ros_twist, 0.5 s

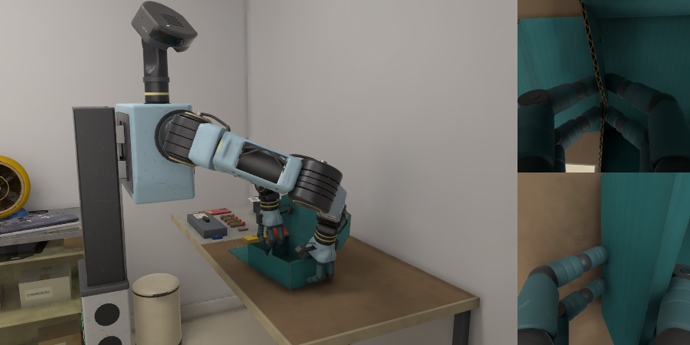R 456 -111 27, -5 31 -95, -14 94 31, 13, tips 18 -4 126, 19 25 130, -19 25 130, -19 -5 128. L 432 119 48, 5 0 -100, 9 -100 1, 0, tips 18 6 129, 19 -7 124, -19 -8 127, -19 6 127. Base. Camera -161 -1110 541, 40 90 -17, 91 -41 -1

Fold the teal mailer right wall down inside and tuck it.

right_twist: {linear: {x: 0.001, y: 0.000, z: 0.009}, angular: {x: 0.42, y: 0.06, z: 0.00}}
right_gripper: {position: 0.000}
right_thumb: {thumb_x: 0.000, thumb_y: 0.002, thumb_z: 0.000}
right_index: {index_x: 0.000, index_y: -0.007, index_z: 0.000}
right_middle: {middle_x: 0.000, middle_y: -0.007, middle_z: 0.000}
right_ring: {ring_x: 0.000, ring_y: 0.003, ring_z: -0.002}
left_twist: {linear: {x: 0.001, y: -0.002, z: 0.000}, angular: {x: 0.00, y: 0.00, z: 0.00}}
left_gripper: {position: 0.000}
left_thumb: {thumb_x: 0.000, thumb_y: 0.000, thumb_z: 0.000}
left_index: {index_x: 0.000, index_y: 0.000, index_z: 0.000}
left_middle: {middle_x: 0.000, middle_y: 0.000, middle_z: 0.000}
left_ring: {ring_x: 0.000, ring_y: 0.000, ring_z: 0.000}
cmd_vel: {linear: {x: 0.000, y: 0.000}, angular: {z: 0.000}}
